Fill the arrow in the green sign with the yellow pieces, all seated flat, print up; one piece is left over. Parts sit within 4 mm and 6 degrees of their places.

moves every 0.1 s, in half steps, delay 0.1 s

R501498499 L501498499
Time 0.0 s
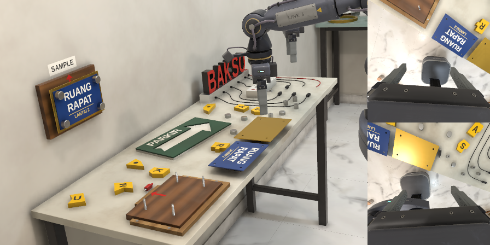C520 R584606679500600500510500600110e662537688 L543615581500600500510500600110e612542547

B503501497
B512505489
R500500500 B524509477
B536513466
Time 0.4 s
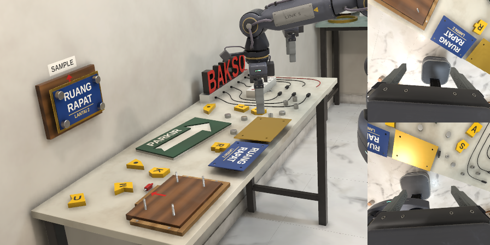C520 R583606680500600500512500599110e660537688 L540615583500600500512500599110e609542548

B546516456
B553518450
B559520444
L500500500 B561521442
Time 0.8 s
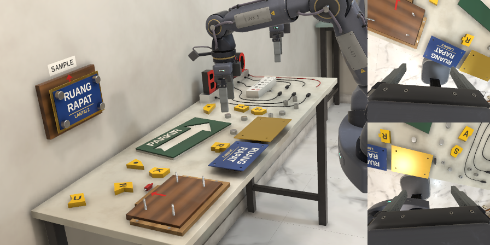C520 R572606686500600500525500597110e651537684 L516615596500600500525500597110e584542551

B561521442
B560520443
B555519447
B547516455
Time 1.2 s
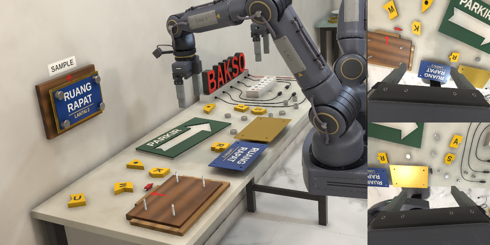C520 R560607696500600500541500591110e638537681 L489616617500600500541500591110e548542562

B539514462
B528510473
B516506485
hold
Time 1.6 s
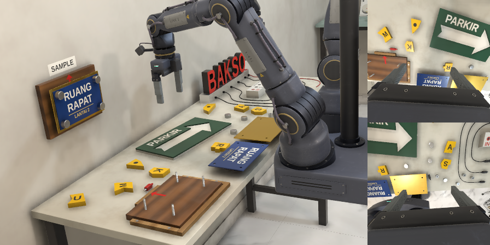C520 R554607703500600500549500587110e629537680 L477616630500600500549500587110e527541571

hold
hold
hold
hold
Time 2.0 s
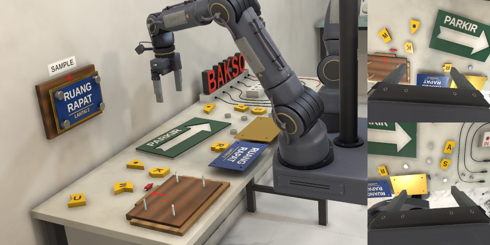C520 R555606703500600500550500587110e628537680 L476615631500600500550500587110e525541572

hold
hold
R503508503500492500461 L494506491500506500461
R503520509500482500500 L486516483500512500500
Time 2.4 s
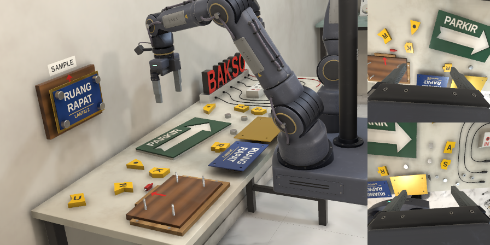C520 R554607704500600500550500587110e628537680 L476615631500600500550500586110e525542572

R504538516500470500500 L475532469500520500500
R507552521500460500500 L464544457500528500500
R508570531500450500500 L451560441500536500500
R508584537501446501500 L442572431501538501500
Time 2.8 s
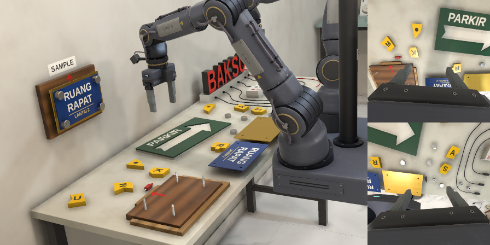C520 R555616708500600499527501596080e626537681 L469623624500600500564500577080e522543571

R509590541501442501500 L437578427501540501500
R511588540500442500500 L439574428500540500500
R511588540500444500500 L439574428500540500500
R508590540501444501500 L436574428500540503500
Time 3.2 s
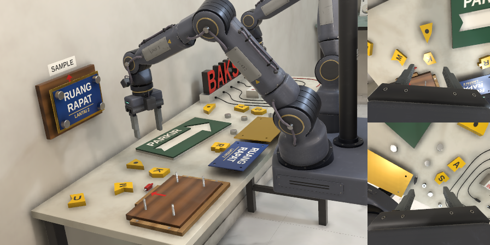C520 R557635716501600499486501599071e619537685 L455640609501600500584499555071e514548567

R508588540501444501500 L437570430500540503500
R509584538501444501500 L440564430500538500500
R508566534501448501500 L447550437500536500500
R508546528501454501500 L454538447500532503500
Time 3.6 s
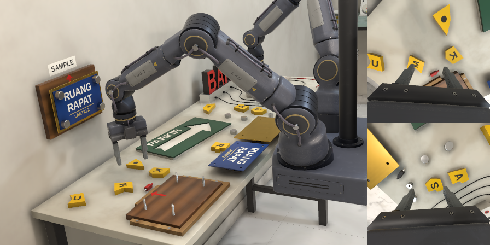C520 R558652724500600500452500588071e609542694 L443653596501600500595499532071e504557563

R505538523500464500500 L465534458500526503500
R504536516500476500500 L479534473500516500500
R503530509500486500500 L489530486500510500500
R503518503 L496518493
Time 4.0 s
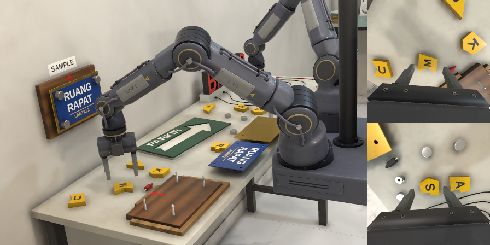C520 R559662729500600499429501571071e604546700 L435662587501600500599499513071e498564560

L500506497
R501502499
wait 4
R503498500 L503498500
R504496499
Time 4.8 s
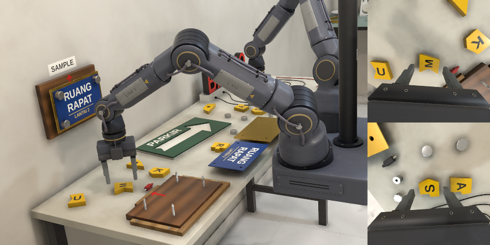C520 R559664729500600500429500570071e603547701 L435664587500600500599500512071e497566560

L503496500
hold
L503498500
hold
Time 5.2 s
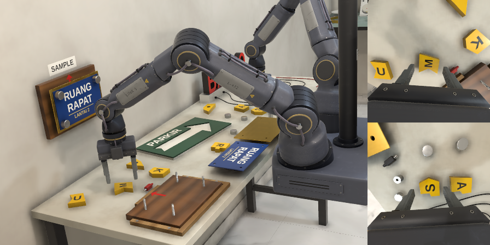C520 R559664729500600500429500570071e603547701 L435664587500600500599500512071e497565560

R500504500 L501504499
R499514501 L501514499
R499522501503498500500 L503524500
R500526500 L503528500
R501522499500500500500 L501522499
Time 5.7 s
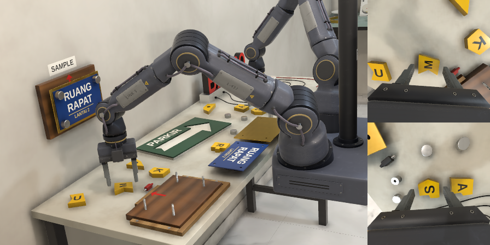C520 R559667730500600500428500570071e602548702 L435667587500600500599500512071e496567560

R503514500 L501514499
R503506500500500500460 L501504499500500500460
R501502499500500500460 L501500499500500500460
R501500499500500500460 L501498499500500500460
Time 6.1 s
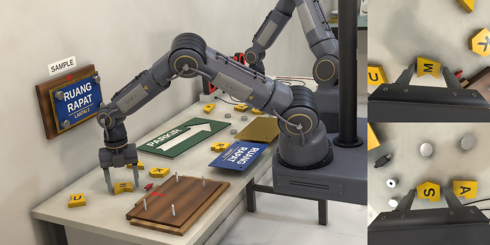C520 R559670730500600500428500569071e600549704 L435670587500600500599500512071e495568560

hold
hold
R503498500500500500460 L501498501500500500460
R501498499500500500490 L501498501500500500490
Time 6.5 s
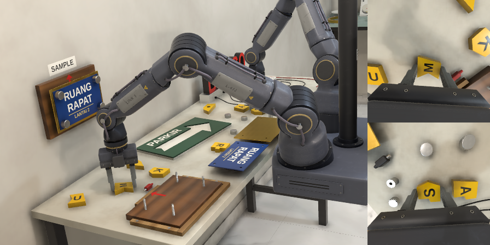C520 R559670730500600500428500569054e600549704 L435670587500600500599500512055e495568560

R501498499500500500490 L501498499500500500490
R501488499500500500490 L501488499500500500490
R503470500 L501470499
R497452497501506501500 L504452507501502501500
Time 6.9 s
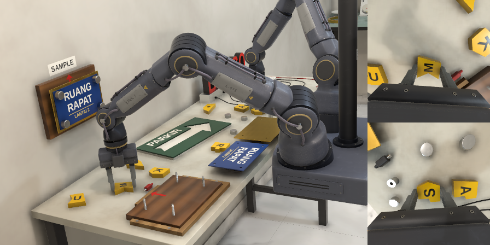C520 R559669730501600500428500569054e600549704 L435670587501600500599500512054e495568560

R487442490501514501500 L510440519500508503500
R473444478500526500500 L518444538500518500500
R455450468499542501500 L526450564499526499500
R436464457499554501500 L535464591500534500500
